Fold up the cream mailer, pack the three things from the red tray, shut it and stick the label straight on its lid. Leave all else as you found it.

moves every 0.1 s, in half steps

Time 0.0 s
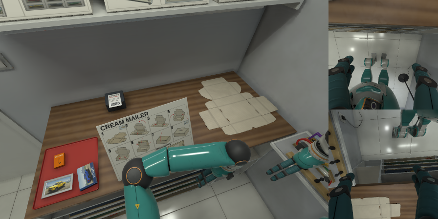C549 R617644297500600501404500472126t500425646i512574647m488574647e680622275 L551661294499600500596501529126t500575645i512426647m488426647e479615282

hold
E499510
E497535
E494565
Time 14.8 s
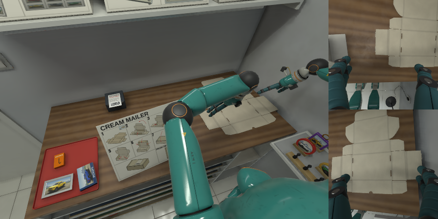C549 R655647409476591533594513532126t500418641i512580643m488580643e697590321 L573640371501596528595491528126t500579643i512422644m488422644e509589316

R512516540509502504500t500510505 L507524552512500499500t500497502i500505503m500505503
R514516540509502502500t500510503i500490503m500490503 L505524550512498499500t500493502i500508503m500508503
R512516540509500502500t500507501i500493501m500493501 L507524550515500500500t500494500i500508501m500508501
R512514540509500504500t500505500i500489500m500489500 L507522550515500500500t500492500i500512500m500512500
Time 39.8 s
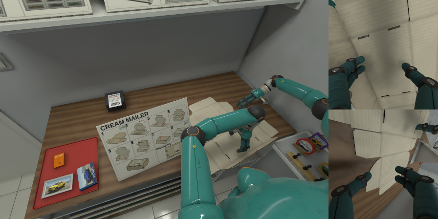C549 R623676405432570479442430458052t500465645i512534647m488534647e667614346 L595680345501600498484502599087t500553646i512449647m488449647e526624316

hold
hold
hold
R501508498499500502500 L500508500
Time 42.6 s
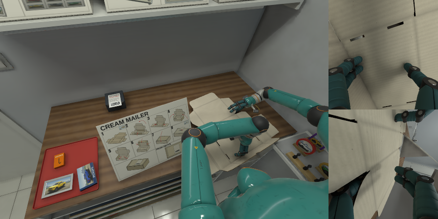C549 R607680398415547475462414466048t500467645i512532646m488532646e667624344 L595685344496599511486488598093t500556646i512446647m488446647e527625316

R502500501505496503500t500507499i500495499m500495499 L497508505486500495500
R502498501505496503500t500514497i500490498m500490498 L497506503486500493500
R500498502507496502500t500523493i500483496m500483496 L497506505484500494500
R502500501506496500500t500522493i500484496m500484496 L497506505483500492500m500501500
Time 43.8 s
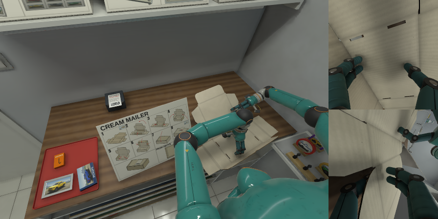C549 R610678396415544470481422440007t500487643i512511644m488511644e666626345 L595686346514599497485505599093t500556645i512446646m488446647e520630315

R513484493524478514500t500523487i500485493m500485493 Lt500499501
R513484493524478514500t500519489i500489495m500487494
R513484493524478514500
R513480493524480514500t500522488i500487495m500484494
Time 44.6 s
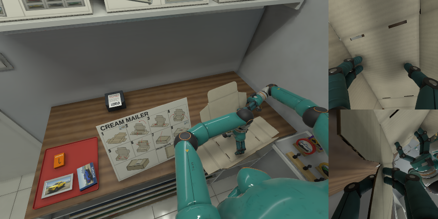C549 R614671391417537458520449416000t500492642i512506643m488507643e665626345 L595686346515599497486505599093t500556645i512446646m488446647e520630315

R516484483525482516500i500483491
R516484483525484518500i500482490m500483492
R516486481527486518500
R517486479527488516500 Lt500497501
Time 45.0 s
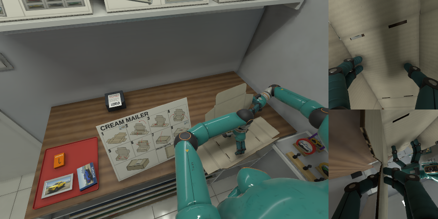C549 R617669386417534455536470412000t500492642i512506643m488506643e670626343 L595686346515599497487505599093t500556645i512446646m488446647e520630315

R519490477529488515500
R519492477529488517500
R519496477529488515500i500480489e538488480
R519500477528490513500e534488481 Lt500498501
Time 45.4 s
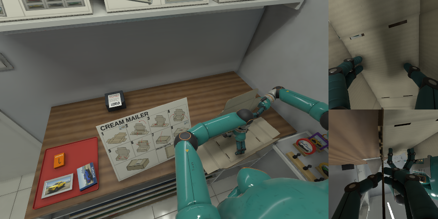C549 R620668381417533455546494411000t500492642i512506644m488506643e678624339 L595686345515599497487505599093t500555645i512446646m488446647e520630315

R515502486517494508500e521494486
Re509498494 L494514500
R504502501500500500500
R504502501
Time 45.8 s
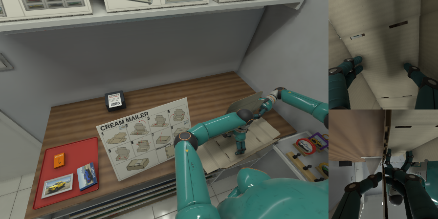C549 R621667380417533455548500412000t500492642i512507644m488506643e681623337 L595686345515599497487505599093t500556646i512446646m488446647e520630315

L493508498i500501500
Rt500523486i500479487m500484492 L487474489492496500500
L478434479t500496500i500503500m500503500
L473410468495494497500t500494500i500505501m500505501
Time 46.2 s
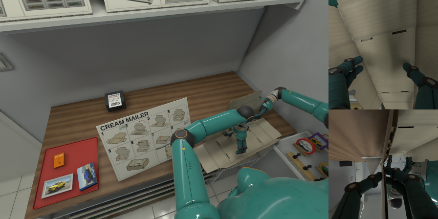C549 R622667380417533455548500412000t500492642i512507644m488505643e681623337 L592676342515599495485508599088t500553646i512447646m488447647e516627316

L467420453495490495500t500486500i500512501m500511501
L455450437497486495500t500498500i500504500m500504500
L443478424496484493500t500501499i500504499m500503499e420522477
L438492419494482491500t500503499i500502499m500503499e415534468
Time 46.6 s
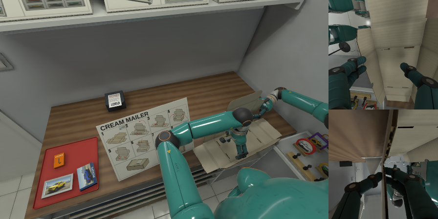C549 R622667380417533455548499412000t500492642i512507644m488505643e681623337 L582667328521598495475510596077t500548646i512454647m488454647e502626314

R500502498502498500500 L437496423494480491500t500496500i500505500m500504500
R506504490512496505500t500523487i500478487m500485493 L439502431496480491500t500492500i500505500m500505500
R510504483521492511500 L439508439496480491500i500505500m500509500
R515506478526490512500 L440510443496480491500t500491500i500505500m500505500
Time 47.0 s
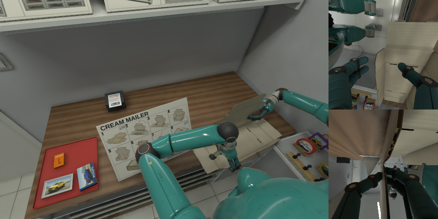C549 R623667377417533455551511415000t500492642i512507644m488505644e683623335 L568667313528596497461515591064t500541646i512460646m488461647e484632305

R515508478526490512500 L446508450496482493500t500496500i500505500m500505500
R515510478526490512500i500477486 L467506469497488497500t500495500i500505500m500504500
R515512480526490512500 Lt500493499i500506500m500507499
R516514481526492512500 L500500500498500500500t500498500i500502500m500502500
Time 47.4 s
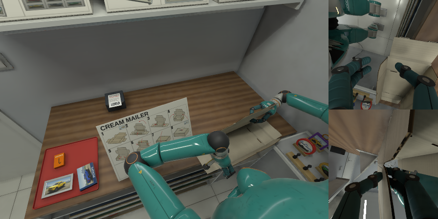C549 R625668373417533455555532423000t500492642i512507644m488505644e688623332 L563668307531595498455517588051t500534645i512466646m488466646e474635297

R518516481526492512500 L500500502
R518520481525490510500
R516522483525490510500
R514522484526490512500
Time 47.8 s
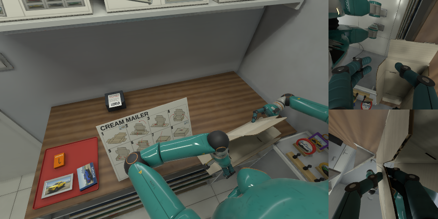C549 R628670368417533455556550434000t500492642i512506644m488506645e692623328 L562668307531595497455517588052t500535646i512466646m488466647e474635297

R512522484524490512500
R511520485524492512500
R511520485526492512500t500522487i500477485m500483490
R511520485526490512500
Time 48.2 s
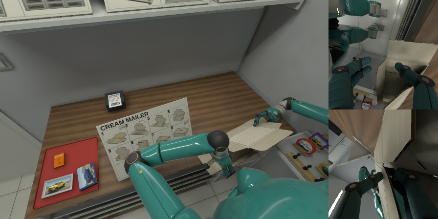C549 R630674364417533455554567449000t500493642i512506644m488506645e694625325 L563668307531595497455517588052t500535646i512466646m488466647e475635297

R509520487523490510500
R504514493514494507500e501500498
hold
hold
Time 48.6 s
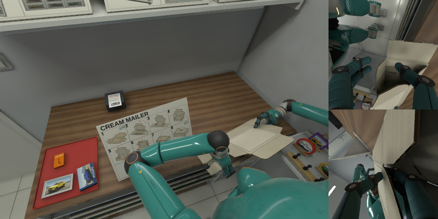C549 R631676363417533455553573457000t500492642i512506643m488506645e695625324 L562668307531595497455517588052t500535646i512466646m488466647e474635297

hold
hold
hold
hold
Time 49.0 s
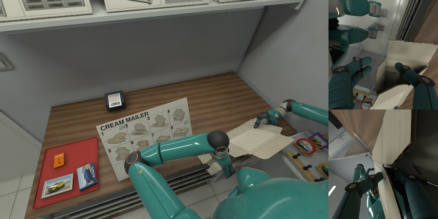C549 R631676363417533455553573457000t500493642i512506643m488507645e695625324 L563668307531595497455517588052t500535646i512466646m488466647e475635297

Rt500521488
hold
hold
hold
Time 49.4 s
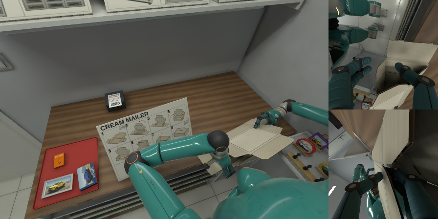C549 R631676363417533455553573457000t500492642i512506643m488507645e695625324 L563668307531595497455517588052t500535646i512466646m488466647e474635297

hold
hold
hold
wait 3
R500502502498502499500
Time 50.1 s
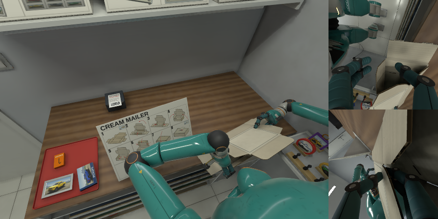C549 R631676363417533455553573457000t500493642i512506643m488507645e695625324 L563668307531595497455517588052t500535646i512466646m488466647e474635297

R496494509488506493500
R492486517476510486500
R487480522469512483500
R487480520471510485500
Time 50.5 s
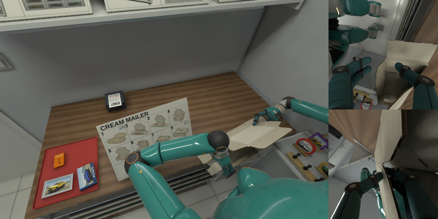C549 R629673366417534455556558441000t500493642i512506643m488507645e694624326 L563668307531595497455517588052t500535646i512466646m488466647e475635297

R493488512481506490500t500520489i500477485m500482490
hold
R500500500
hold
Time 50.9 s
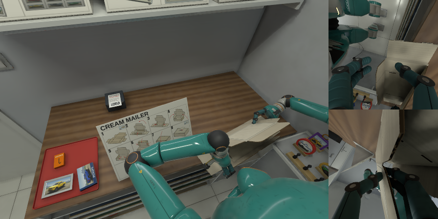C549 R629671367417533455556553437000t500492642i512506643m488506644e692623327 L563668307531595497455517588052t500535646i512466646m488466647e475635297

R499500502500502498500
R494496510488506493500
R489490519476510488500
R484488527471512485500
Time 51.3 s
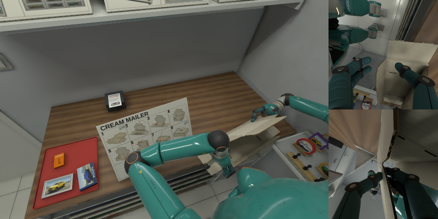C549 R627670370417533455556541428000t500492642i512506643m488506644e691623329 L563668307531595497455517588052t500535646i512466646m488466647e475635297

R484488527469512483500
R484492525469512483500
R482494527469512483500
R484494527469512483500i500476484
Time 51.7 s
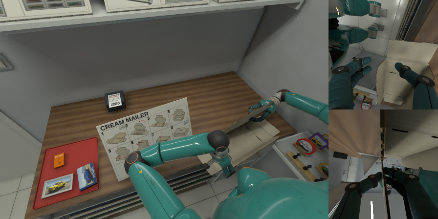C549 R624668376417533455552516416000t500492643i512506643m488506644e686623333 L563668307531595497455517588052t500535646i512466646m488466647e475635297

R484496527469512483500
R482498527471512483500
R482500527471512483500
R482502527470514481500
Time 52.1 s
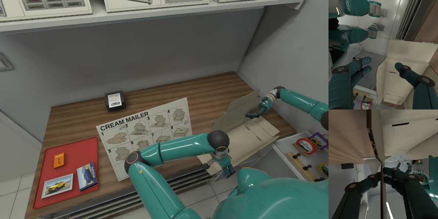C549 R620667382417533455544489411000t500492643i512505643m488506644e679624338 L563668307531595497455517588052t500535646i512466646m488466647e475635297

R482506527470514481500
R484506527471512483500
R484508525471510485500t500516492i500482489m500487494
R488506518480508487500t500506498i500494497m500496498
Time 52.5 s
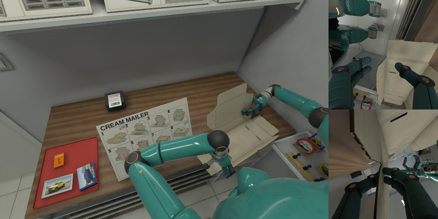C549 R617669388417533455534465413000t500491643i512505643m488506644e670626343 L563668307531595497455517588052t500535646i512466646m488466647e475635297

R491504506489506490500t500499500i500501500m500501500
Rt500498499i500502500m500502500
Rt500497499i500503500m500503500
Rt500497499i500504500m500504500
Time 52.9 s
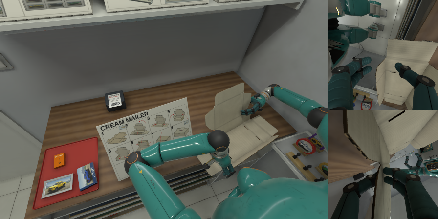C549 R616669388418535455531461413003t500488643i512508643m488509644e669626343 L563668307531595497455517588052t500535646i512466646m488466647e475635297

R505502503501500498500t500491501i500510502m500510501
R523506511507500488500t500492502i500511503m500510502
R544508520514500476500t500493502i500509503m500509502
R555508523519500468500i500506501
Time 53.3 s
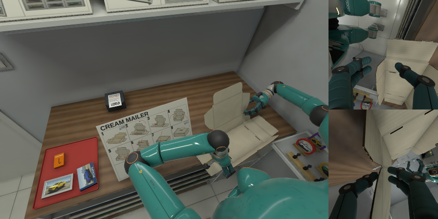C549 R623671391423548458526464410022t500479645i512518646m488519646e669623344 L563668307531595497455517588052t500535646i512466646m488466647e474635297

R555506521520498466500
R552500516523496461500i500502500
R547496506527494462500t500497500i500504500m500503500
R540494471528478474500m500503500e560438468
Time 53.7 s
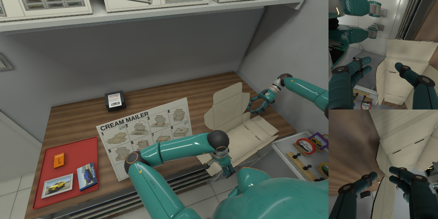C549 R634671393441573466523475406027t500477645i512522646m488522646e676613342 L563668307531595497455517588052t500535646i512466646m488466647e474635297

R534494438526460487500t500496500i500504500m500505500
R522496432526452495500t500496500i500504500
R510498444526452497500t500495500i500504500m500504500
R495506458524452496500t500496500i500504500m500504500
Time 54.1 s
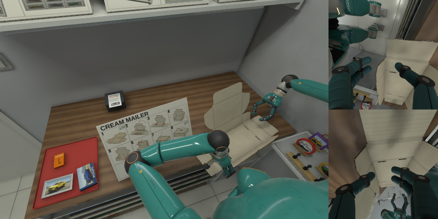C549 R639671380457582463554491416037t500472645i512526646m488526646e687604334 L563668307531595497455517588052t500535646i512466646m488466647e475635298

R487510472524450496500t500496500i500504500m500504500
R482510478524450496500t500496500i500504500m500504500
R482510480524452496500t500496500i500504500m500504500
R482510478524452496500t500496500i500504500m500505500
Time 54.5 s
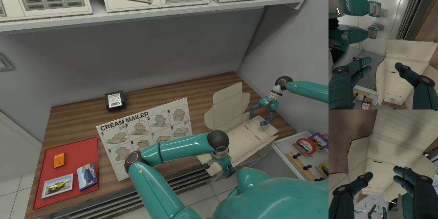C549 R635673375473590465581502441046t500468645i512531646m488531647e688602333 L563668307531595497455517588052t500535646i512466646m488466647e475635298

R484510477524452496500t500496500i500504500
R484510477524452496500t500496500i500505500m500505500
R483510475524452496500t500496500m500504500
R481510476526452495500t500495500i500505500m500505500
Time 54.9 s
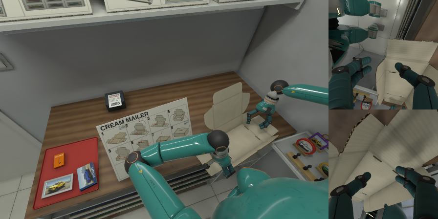C549 R632676370487596475597507476056t500463645i512536646m488536646e689600332 L563668307531595497455517588052t500535646i512466646m488466647e475635298

R481510476526452495500m500504500e503488495
R477514475524452498500t500495500i500505500m500505500e500490498
R469516475524452496500
R458520474524452496500t500495500i500505500m500505500
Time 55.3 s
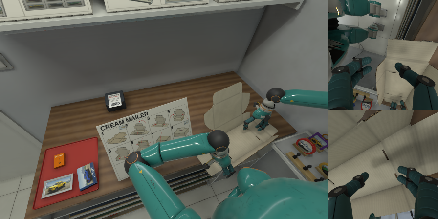C549 R626679365496599490599505514065t500458645i512540646m488541647e689599332 L563668307531595497455517588052t500535646i512466646m488466647e475635297

R452522473524452496500
R449524472524452496500t500495500i500505500m500505500
R452522473522456496500
R469512485514472498500
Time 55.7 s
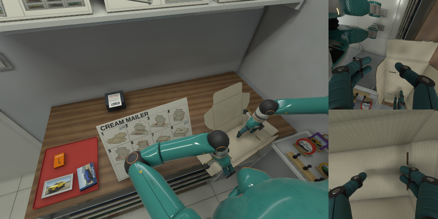C549 R616684360500600506589497546075t500453645i512545646m488545647e684602336 L563668307531595497455517588052t500535646i512466646m488466647e475635297

R488504495
hold
hold
hold
R501500504 L499500504 B498500500
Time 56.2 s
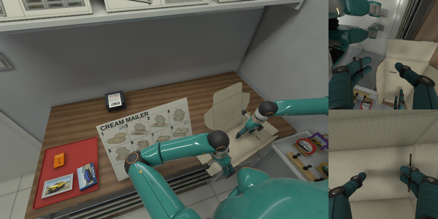C549 R615684360499600507588497548076t500453645i512546646m488546647e684602336 L563668307531595497455517588052t500535646i512466646m488466647e475635297

R498500509 L496500509 B496500500
R495500512 L495500512 B494500500
R494500516 L494500516 B491499500
R493500520 L493500520 B489499500
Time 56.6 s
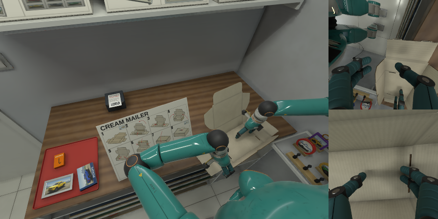C549 R615684361500600507588497547076t500453645i512546646m488546647e683603335 L562669308531595497455518588052t500535646i512466646m488466647e475635295

R491498523 L493500522 B487499500
R490498525 L490500525 B486499500
R489500528 L488500526 B485499500
R489500528 L489500528 B485499500
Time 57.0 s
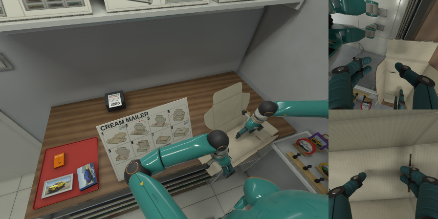C549 R615684360499600507588497547076t500453645i512546646m488546647e683604331 L562668307531595497455518588052t500535646i512466646m488466647e476634289

R490500527 L490500527 B486499500
R490500525 L490500525 B487499500
R490500523 L490500523 B487499500
R491500521e487496507 L491500521 B489499500
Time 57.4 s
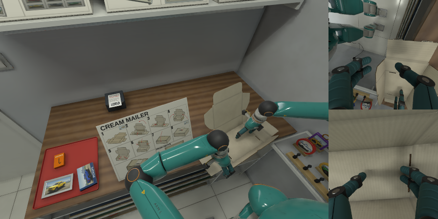C549 R615684360500600507588497547076t500453645i512546646m488546647e682605328 L562668307531595497455518588052t500535646i512466646m488466647e478633283

R494500516 L494500516 B491499500
R495500514 L497500513 B493500500
L498500509
B499500500
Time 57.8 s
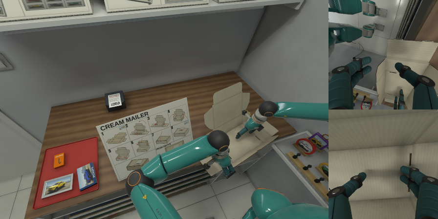C549 R615684360500600507588497547076t500453645i512546646m488546647e681605326 L563668307531595497455517588052t500535646i512466646m488466647e479633280

R499500502 L499500502
hold
hold
hold
R503506503500498500500 L509520494510498508500t500496500i500504500m500504500
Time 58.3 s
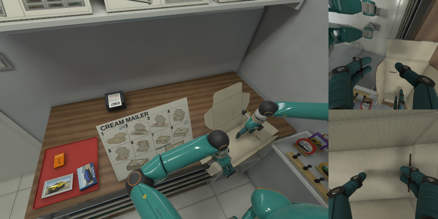C549 R615684360500600507588497547076t500453645i512546646m488546647e681605326 L563668307531595497455517588052t500535646i512466646m488466647e479633280

R507512504502496500500 L519540487522494513500t500492498i500505499m500506499
R507518502 L525546483526492514500t500497500i500503500m500503500
R502518501 L523542484524494512500t500496500i500505500m500505500
R500518500 L512526489515496509500
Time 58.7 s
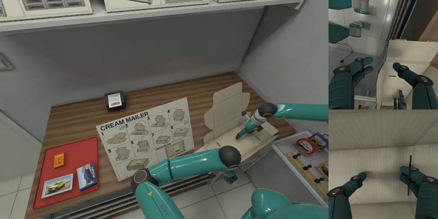C549 R617687361500600508587497549076t500453645i512546646m488546647e681606326 L567677305521597515451498587043t500530645i512470646m488470647e483636282

R500518500 Lt500494499i500504500m500505499
R500524500 L500500500t500482495i500513497m500514497
R500530500 L500502502500500500500t500496499i500503499m500504499
Rt500499501 Lt500505502i500498501m500497501
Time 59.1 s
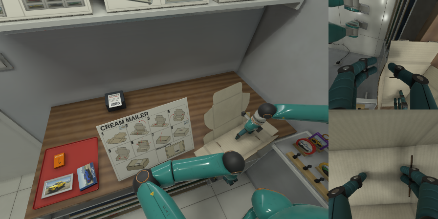C549 R616687361499600508587497549076t500454645i512546646m488547645e681607326 L567678304520596517450495586021t500518643i512479645m488480645e484637282

Lt500510503
Rm500498502
Rt500498501
Rt500497501
hold
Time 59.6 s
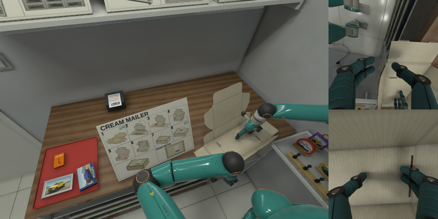C549 R616687361499600507587497549076t500454645i512546646m488547646e681607326 L567679304520596517450495586037t500527646i512473647m488474647e484637282

Rt500497502m500497503 L500496506
L498496509
Rt500497502 L498498509
hold
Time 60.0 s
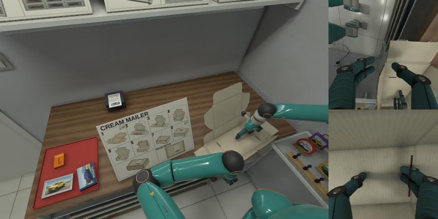C549 R616687361499600508587497549076t500454646i512546646m488547647e681607326 L567678305520596517450495586037t500527646i512473647m488474647e484637282

Rt500496501
hold
Rt500496500 L504500507
L519502516
Rt500496500 L533506524
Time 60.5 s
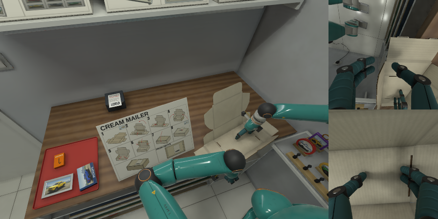C549 R616687361500600508587497549076t500453646i512546646m488546647e681607326 L570679306520596517450495586037t500527646i512473647m488474647e485637283

Rm500498501 L540508529
Rt500496500 L537508530
R500532500t500496500m500498501 L514504540
L492498550
